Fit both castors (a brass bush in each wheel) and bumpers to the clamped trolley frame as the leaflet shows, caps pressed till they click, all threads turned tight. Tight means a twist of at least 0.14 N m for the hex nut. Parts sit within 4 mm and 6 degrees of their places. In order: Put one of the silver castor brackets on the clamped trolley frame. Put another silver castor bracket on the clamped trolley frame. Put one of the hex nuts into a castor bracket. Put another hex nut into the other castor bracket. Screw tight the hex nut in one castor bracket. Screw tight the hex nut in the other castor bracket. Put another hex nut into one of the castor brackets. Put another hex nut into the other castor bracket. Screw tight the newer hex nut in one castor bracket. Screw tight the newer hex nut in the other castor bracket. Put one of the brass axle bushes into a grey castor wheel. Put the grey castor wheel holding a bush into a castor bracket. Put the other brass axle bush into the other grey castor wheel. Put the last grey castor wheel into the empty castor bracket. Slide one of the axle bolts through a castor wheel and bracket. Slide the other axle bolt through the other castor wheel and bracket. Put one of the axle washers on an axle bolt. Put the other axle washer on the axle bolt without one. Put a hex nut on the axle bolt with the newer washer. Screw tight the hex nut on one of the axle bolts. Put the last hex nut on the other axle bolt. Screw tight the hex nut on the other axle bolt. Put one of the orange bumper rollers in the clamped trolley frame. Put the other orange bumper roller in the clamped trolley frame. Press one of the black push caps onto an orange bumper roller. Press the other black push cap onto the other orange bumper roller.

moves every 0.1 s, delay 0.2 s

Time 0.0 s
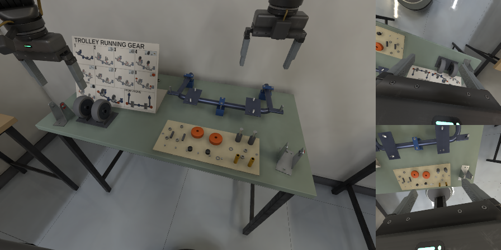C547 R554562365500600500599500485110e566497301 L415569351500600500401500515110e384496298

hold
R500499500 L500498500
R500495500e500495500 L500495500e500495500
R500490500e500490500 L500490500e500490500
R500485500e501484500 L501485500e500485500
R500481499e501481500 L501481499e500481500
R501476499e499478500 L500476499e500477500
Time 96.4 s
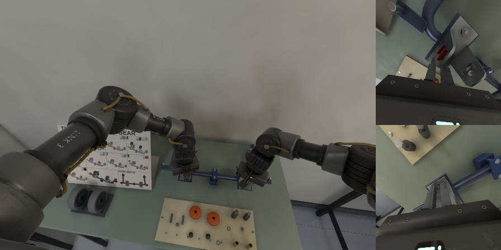C547 R564687332500600500426500567012e609594299 L497687342500600499600500506012e451578335

R498499498500564500500e501498501 L499498500501564499500e499499500
R498499498499563500500 L499498500500563500500e499500500
R498499498499563500500e499499501 L499498500500563500500e499500500
R498499499500563500500 L499498500500563500500e499499500
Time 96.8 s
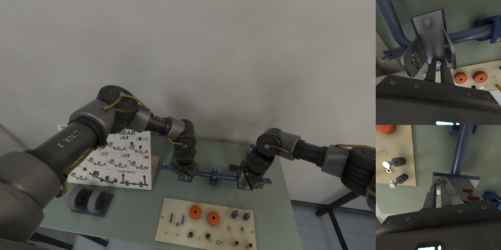C547 R564687332500600500503500600012e609594298 L497687342500600499569500427012e451578335

R498499499500564500500e501498501 L499498500500564499500e499498500
R498499499500564501500e500499500 L499498500500564500500e500498501
R498499499500564501500e501497502 L499498500500564500500e500499500
R499499500500558500500 L499498500500558500500e498500500
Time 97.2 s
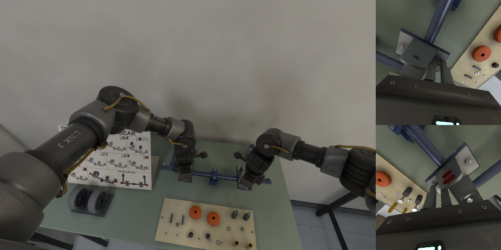C547 R564687332500600500578500563012e609594299 L497687342500600500490500401012e451578335

R499499500500548500500e500500500 L499498500500548500500
R499499500500532500500e500497502 L499498500500532500500
R499499500500516501500 L499498500500515500500
R499499500500504500510 L499498500500504500510
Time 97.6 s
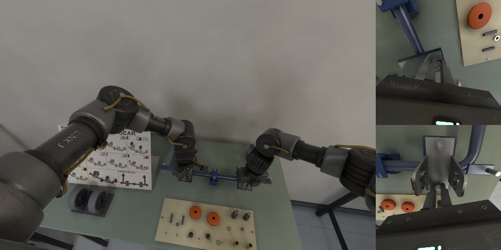C547 R564687332500600500600500501012e609594299 L497687342500600500431500428012e452577336

R499499500500500500508 L499498500500500500508
hold
hold
R501500500500493500500 L500500499500493500500
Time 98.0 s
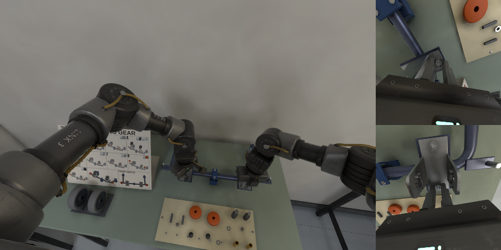C547 R564687332500600500600500497020e609593299 L497687342500600500428500430020e452576336

R501500500500480500500 L501500500500480500500
R501500500500464500500 L501500500500464500500
R500500499500449500500 L500500500500450500500
R499500499500440500500e498485508 L499500499500440500500
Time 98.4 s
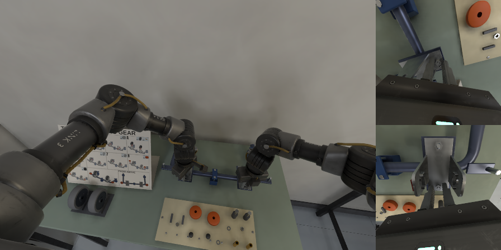C547 R564687332500600500598500522020e609592300 L497687342500600500447500415020e450578335

R499499500500437500500 L499500500500437500500
R499499500500436500500 L500501499500436500500
R500500500500436500500 L500501500500436500500
R500500500500436501500e496484508 L500500500500436500500
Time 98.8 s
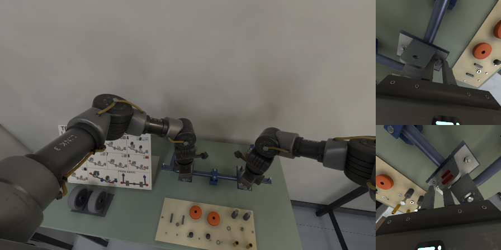C547 R564687332500600500550500587020e608587303 L497687342500600500527500404020e447585334

R500500500500437501500 L500500500500437500500
R500500500500437500500 L500500499500437500500
R500500499501436500500 L500501500500436501500
R500500499501436500500e493484509 L500500500500436501500e499510496
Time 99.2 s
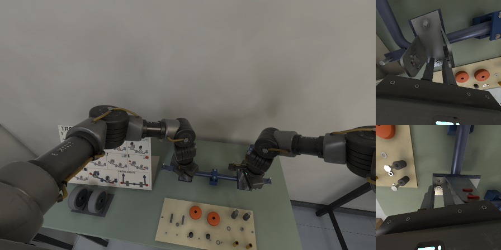C547 R564687332500600500466500594020e606582306 L497687342500600499591500458020e444592331

R501499500500437500500 L500500500500437500500e499505498
R501500500500437500500e495491505 L500500500500437500500e499500500
R500499500500437500500e500499500 L500500499500437500500e499502499
R500500499500436500500e501502499 L500500499500436500500e501501500
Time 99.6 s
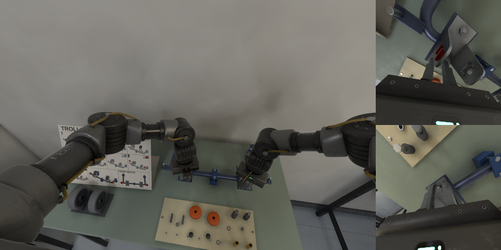C547 R564687332500600500407500536020e603576309 L497687342500600499591500541020e443595330

R500499500500436500500e500500500 L501500499500436500500e500499501
R500500500500436501500e502500499 L500499500500436500500
R500500501500436501500e500499500 L500500500500436500500e501500500
R500500500500437500500e500499500 L499500500500437500500e501498501
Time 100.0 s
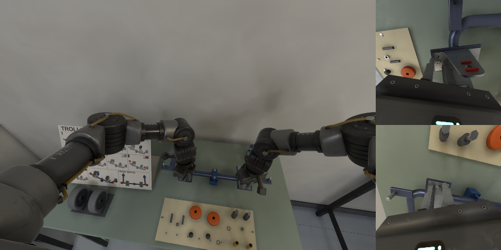C547 R564687332500600499413500451020e604576309 L497687342500600500527500596020e443595330

R499500500501437500500e500501500 L500500501500437500500e502498501
R500500499500436500500e501501500 L500500499499436500500e501501500
R500500500500436500500e501500500 L500500499499436500500e501500500
R500500500500442500500 L500499500500443500500e500500500
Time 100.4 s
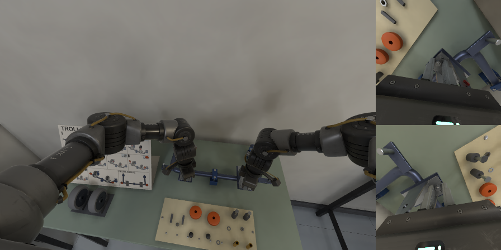C547 R564687332500600500480500402020e604576309 L497687342500600500444500583020e443595330

R500500500500452500500 L500500500500452500500
R500499500500468500500 L500500500500467500500
R499500500500485500500 L499500500500484500500
L500499500
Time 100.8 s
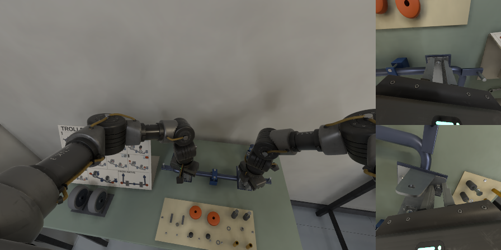C547 R564687332500600500544500410020e602574310 L497687342500600500405500531020e443596330

R500500500
hold
hold
hold
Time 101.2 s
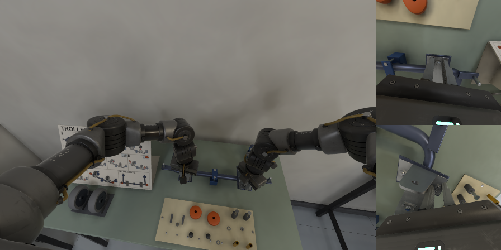C547 R564687332500600500547500412020e602574310 L497687342500600500404500527020e442597329

R500500500500500500480 L500500500500500500480
hold
L500500500
hold
hold
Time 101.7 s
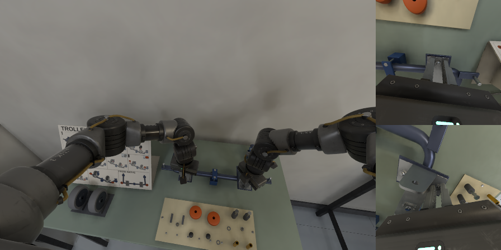C547 R564687332500600500547500412012e602574310 L497687342500600500404500528012e443597329

hold
R501500500500506500500 L499500500500507500500e503495503
R501499500500519500500 L500500500500520501500
R501499500500535500500 L500500500500536501500
R501499500500550500500 L500500500500550500500
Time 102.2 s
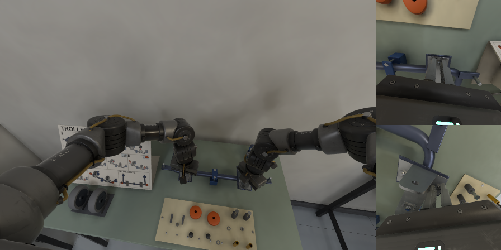C547 R564687332500600500543500410012e603575310 L497687342500600500406500533012e443595330

R501499500500560500500 L500500500500559500500
R501499499500564500500 L500500500500563500500e507482507
R501499499500565500500 L499500500501564500500
R501499499500564500500 L499500500501564500500
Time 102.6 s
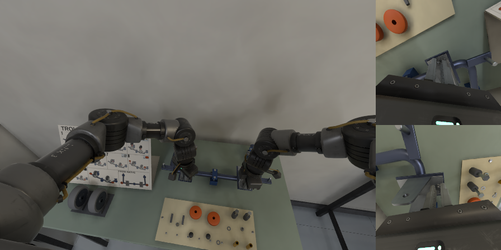C547 R564687332500600500476500403012e606580307 L497687342500600500448500586012e445590332

R501499499499564500500 L499500500501564500500
R501499498499564500500 L500500500500564501500
R501499498499563500500 L500500500500563501500e513481504
R500499498499563500500 L500500500500563500500
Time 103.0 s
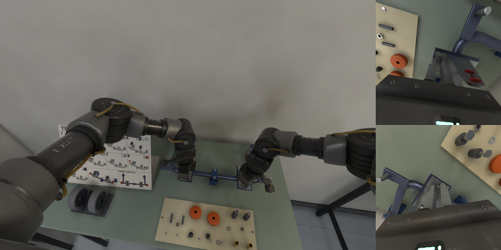C547 R564687332499600500410500456012e608586303 L497687342500600500532500595012e448584334

R500499498499564500500 L500500500500563500500
R500499498499564500500 L499500500500564500500e504493501
R500499498499564500500 L499500500500564500500e501498500
R499499498499564500500 L499500500500563500500e500500500
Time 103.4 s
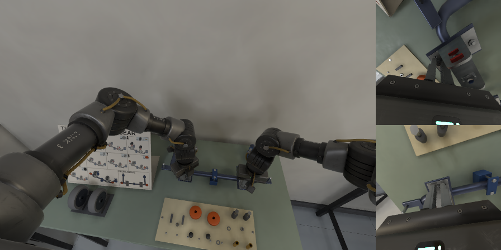C547 R564687332500600500408500539012e609592300 L497687342499600499593501537012e452578335

R499499498500564500500e501504498 L500500500500564500500e500501499
R499499498500563500500e501500499 L500500500500563500500e499501500
R499499498499564501500e500496501 L500500500500564500500e500499500
R499499499499565501500 L500500500500564500500e501498500
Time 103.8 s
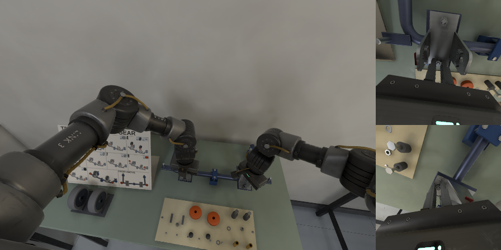C547 R564687332500600501470499595012e609594299 L497687342499600499589501454012e451578335

R499499499499565501500e500499501 L500500500500564500500e499501500
R499498499500564500500e500499501 L500499500500564500500e499501500
R499498500500564500500e499497502 L500499500500564500500e500499500
R499498500500563500500e500500500 L500499500499564500500e500498500
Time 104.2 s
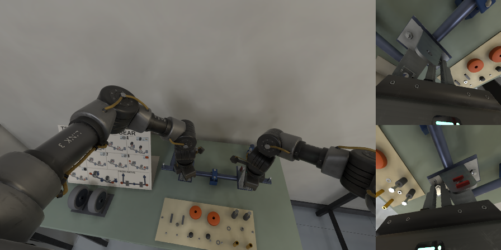C547 R564687332499600500554500584012e609594299 L497687342499600500522500403012e451578335

R499498500500558501500e500498501 L500499500499558500500e499500500
R499498500500548501500 L500499500500548500500e499501500
R500498500500532500500 L500499500500532500500
R500498501500516500500 L500499500500516500500
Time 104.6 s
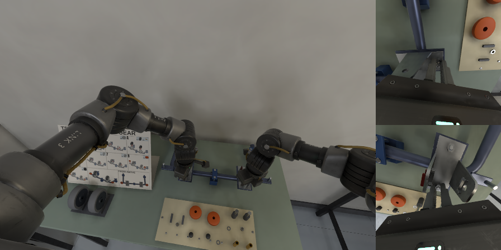C547 R564687332500600500598500519012e609595298 L497687342499600500444500417012e451578335

R500498501500505500510 L500499500500504500510
R500498501500500500508 L499499500500500500508
hold
R500500499
